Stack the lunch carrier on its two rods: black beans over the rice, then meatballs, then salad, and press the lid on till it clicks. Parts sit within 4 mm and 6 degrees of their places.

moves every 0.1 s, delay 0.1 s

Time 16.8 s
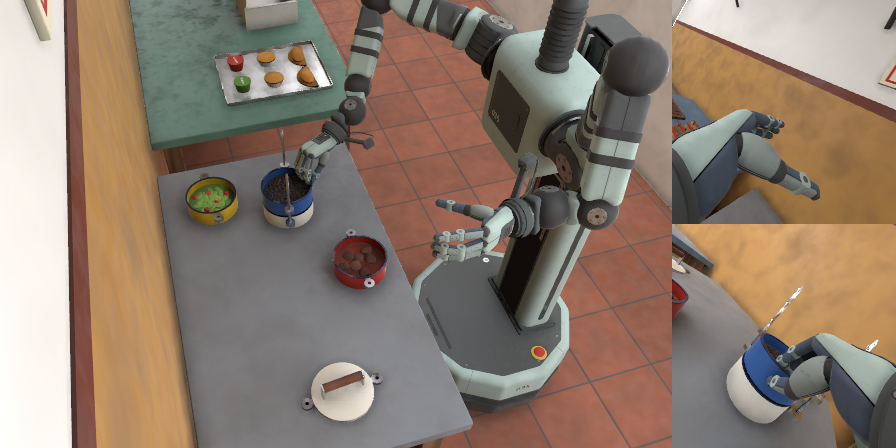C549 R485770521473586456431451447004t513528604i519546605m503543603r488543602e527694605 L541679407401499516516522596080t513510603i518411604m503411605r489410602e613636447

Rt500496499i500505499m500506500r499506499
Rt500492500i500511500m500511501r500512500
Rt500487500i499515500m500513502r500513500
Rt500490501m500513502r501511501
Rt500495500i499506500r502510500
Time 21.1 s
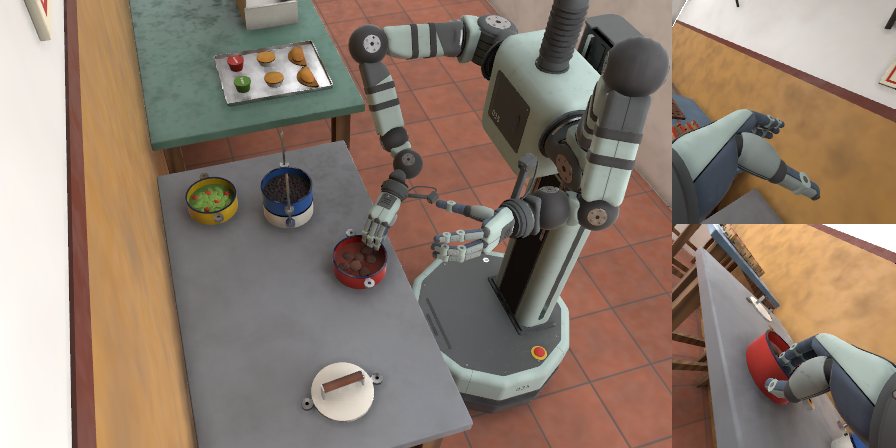C549 R525781480477589461457455422013t513525604i518552605m503549605r489550602e519701562 L541679407401499516516522596080t513510603i518411604m503411605r489410602e613636447

Rt500504500i500495500m500495500r500495500
Rt500504500i500495500m500495500r500495500
Rt500504500i500495500m500496500r500496500
Rt500504500i500495500r500497500
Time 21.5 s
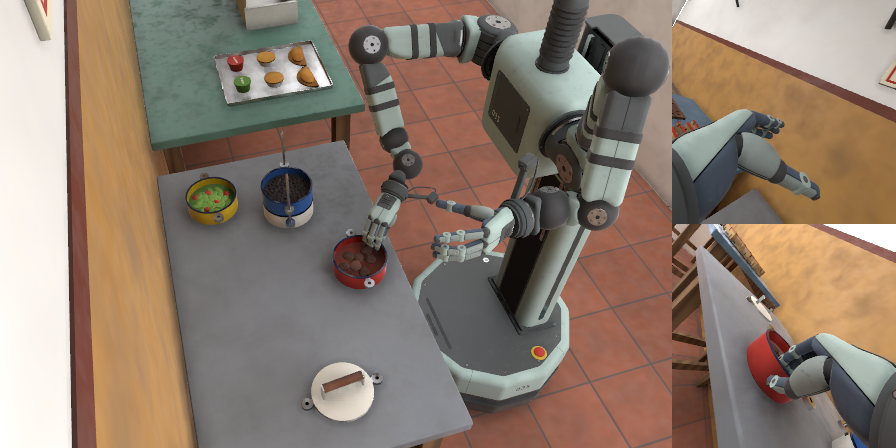C549 R525782480477589461457455422003t513530604i518547605m503543606r489545602e519701562 L541679407401499516516522596080t513510603i518411604m503411605r489410602e613636447

Rt500505499i500497499m500498499r500496500
Rt502517493i499490495m501495497r501497499
Rt503528485i498483491m501492495r501495498
Rt504531483i498483491m501491495r501494497
Rm500491495
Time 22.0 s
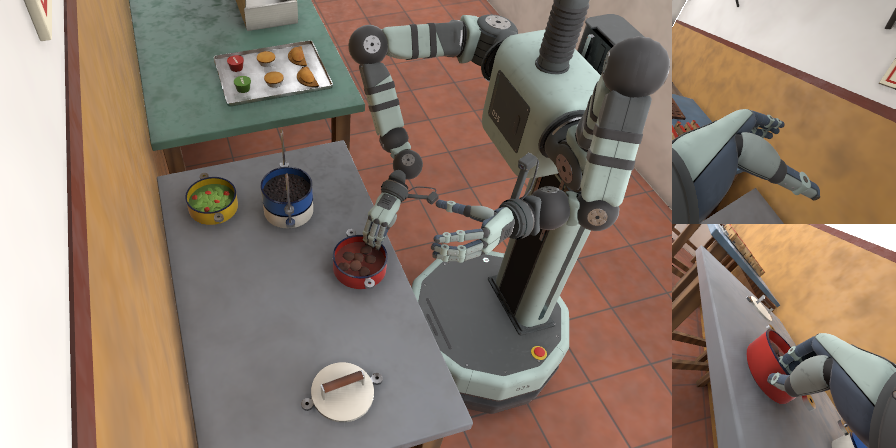C549 R525782480477589461457455422000t514533604i518544605m504541605r490543603e519701562 L541679407401499516516522596080t513510603i518411604m503411605r489410602e613636447

Ri497483491
Rr501493497
Rm498491495
hold
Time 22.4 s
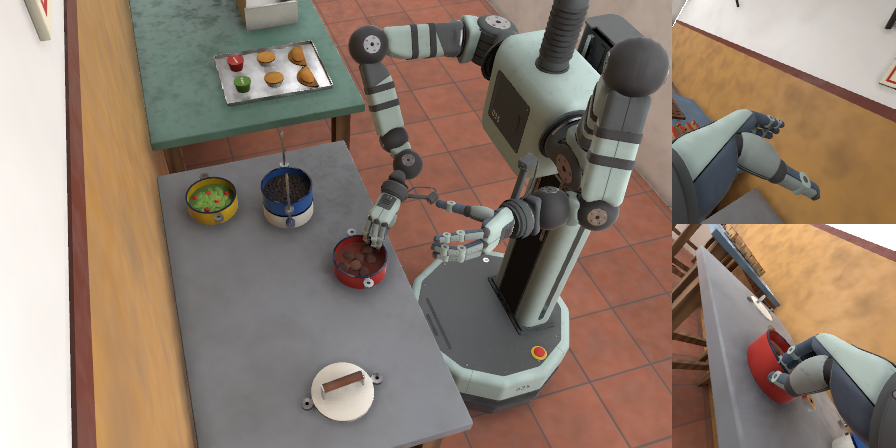C549 R526782480477589461457455422000t515533604i519544605m507541605r489542602e519701562 L541679407401499516516522596080t513510603i518411604m503411605r489410602e613636447

hold
hold
R500494501t502529484m502494496r502494497
R501488501
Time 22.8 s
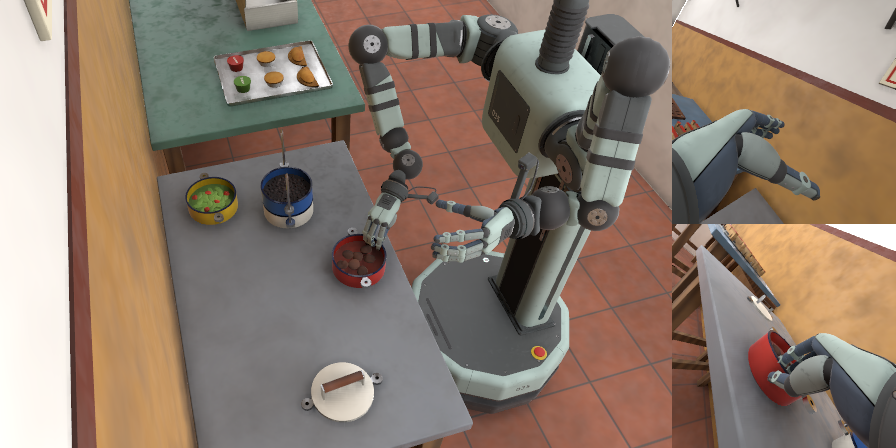C549 R526782480478589461457455422000t515533604i519544605m502539604r489541602e519701562 L541679407401499516516522596080t513510603i518411604m503411605r489410602e613636447

R501475501e501484510
R500463501499501500500
R499452503
R498447505
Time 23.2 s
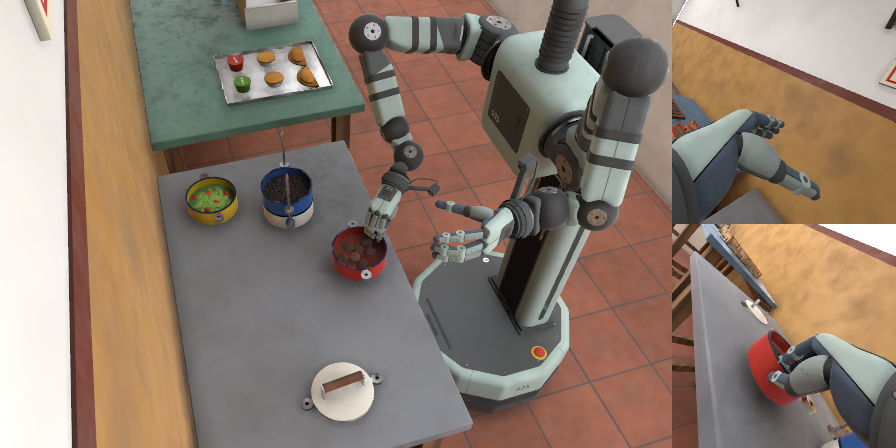C549 R525770480478589461456455422000t515533604i519544605m503540604r490541602e520689568 L541679407401499516516522596080t513510603i518411604m503411605r489410602e613636447

R495446508499501501500
R492448511
R487450516500501500500t501529484r501495497
R483453520500501500500e519471536
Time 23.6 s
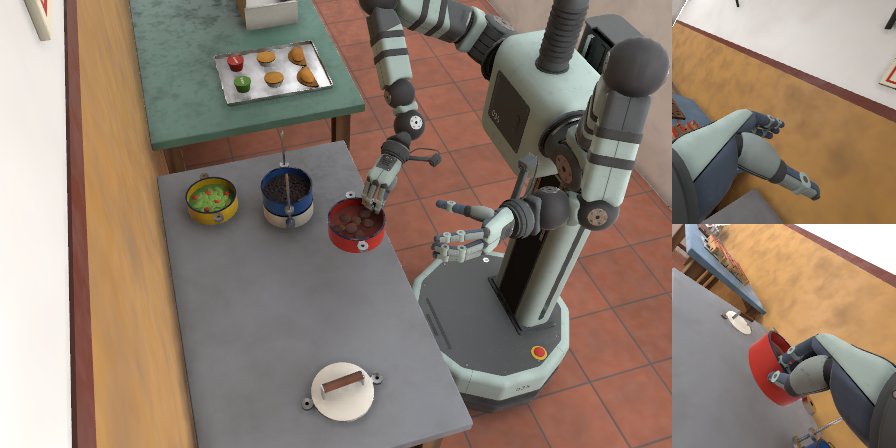C549 R522748483477589461455455423000t515533604i519544605m503539604r490540602e528670578 L541679407401499516516522596080t513510603i518411604m503411605r489410602e613636447

R479457525
R475462529499501501500
R471469532499502501500
R468475534
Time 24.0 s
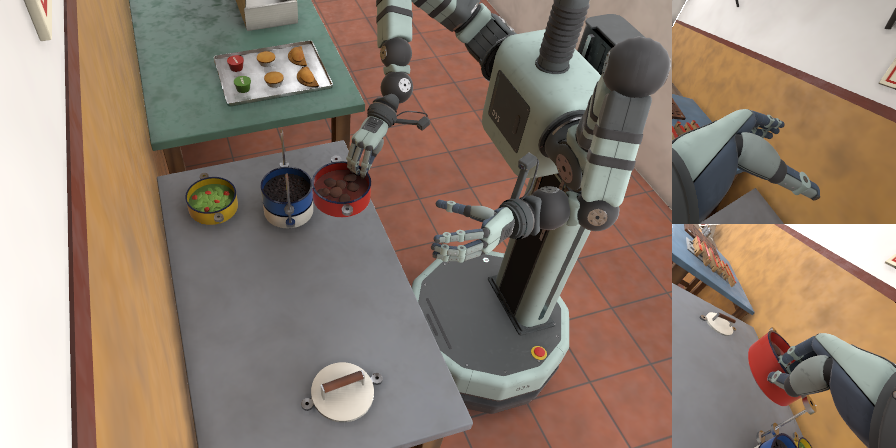C549 R512731494476589461454455424000t515533604i519544605m503540604r490541602e535664596 L541679407401499516516522596080t513510603i518411604m503411605r489410602e613636447

R466479536
R466483537500501501500t500529484
R465487538
R466491537499501501500
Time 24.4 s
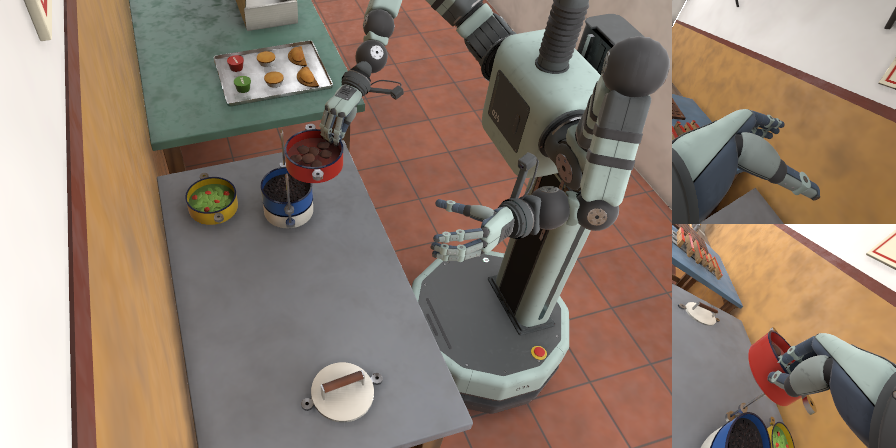C549 R497724509476589462453455424000t514533604i519544605m503540604r490541602e541668612 L541679407401499516516522596080t513510603i518411604m503411605r489410602e613636447

R470499533499501501500
R476506526
R486510516500501501500e498514507
R495508506
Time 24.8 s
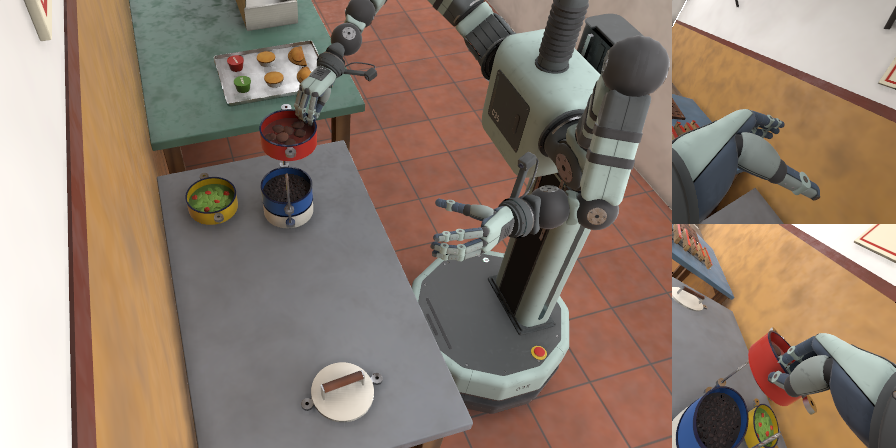C549 R484725522475589462452454425000t514533604i519544605m503540604r490541602e542674618 L541679407401499516516522596080t513510603i518411604m503411605r489410602e613636447

R500504501
hold
hold
hold
